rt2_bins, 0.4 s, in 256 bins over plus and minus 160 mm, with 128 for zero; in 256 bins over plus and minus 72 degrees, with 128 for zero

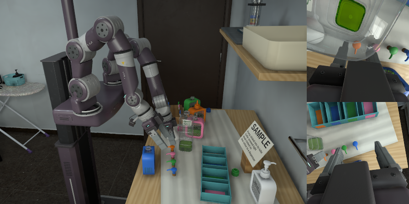R 413 -246 210, 55 -2 -84, -4 -100 0, 80. L 426 -46 88, 26 3 -96, 13 -99 0, 45. Base. Camera 518 -1069 742, -16 90 -40, 99 17 -3

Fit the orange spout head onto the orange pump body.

0 128 128 128 128 128 128 38 129 129 115 128 128 128 132 128 128 128
